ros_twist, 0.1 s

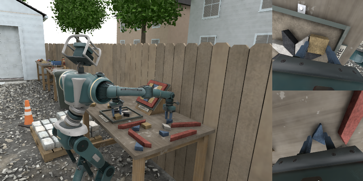R 603 -411 37, 0 -1 -100, -24 -97 1, 39. L 326 -60 50, 8 -3 -100, -96 25 -9, 58. Base. Camera -683 -1189 623, 72 65 -23, 68 -74 3

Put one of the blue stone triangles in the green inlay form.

right_twist: {linear: {x: 0.000, y: 0.000, z: 0.000}, angular: {x: 0.00, y: 0.00, z: 0.00}}
right_gripper: {position: 0.033}
left_twist: {linear: {x: 0.000, y: 0.000, z: 0.000}, angular: {x: 0.00, y: 0.00, z: 0.00}}
left_gripper: {position: 0.073}
cmd_vel: {linear: {x: 0.000, y: 0.000}, angular: {z: 0.00}}
